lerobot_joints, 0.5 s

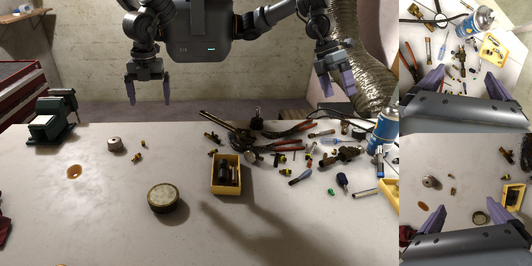R joints 124 0 -138 51 -78 55 132, 626 -139 216, 0 0 -100, 0 100 0, 94. L joints 137 48 -132 94 -77 -1 50, 586 444 212, 39 33 -86, 88 13 45, 94. Torso joints 683. Base. Camera 1324 24 555, -83 -2 -55, -1 100 -2
{"right_j1.pos": 124.4, "right_j2.pos": 0.2, "right_j3.pos": -137.6, "right_j4.pos": 51.3, "right_j5.pos": -77.7, "right_j6.pos": 55.2, "right_j7.pos": 132.0, "right_grip.pos": 100, "left_j1.pos": 137.0, "left_j2.pos": 48.1, "left_j3.pos": -132.2, "left_j4.pos": 93.8, "left_j5.pos": -77.0, "left_j6.pos": -1.1, "left_j7.pos": 49.6, "left_grip.pos": 100, "t1.pos": 682.8, "forward.pos": 0.0, "left.pos": 0.0, "turn_left.pos": 0.0}

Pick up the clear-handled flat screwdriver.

{"right_j1.pos": 124.4, "right_j2.pos": 0.2, "right_j3.pos": -137.7, "right_j4.pos": 51.2, "right_j5.pos": -77.7, "right_j6.pos": 55.2, "right_j7.pos": 132.0, "right_grip.pos": 100, "left_j1.pos": 136.7, "left_j2.pos": 50.7, "left_j3.pos": -131.1, "left_j4.pos": 96.1, "left_j5.pos": -76.3, "left_j6.pos": -6.1, "left_j7.pos": 43.8, "left_grip.pos": 100, "t1.pos": 682.3, "forward.pos": 0.0, "left.pos": 0.0, "turn_left.pos": 0.0}
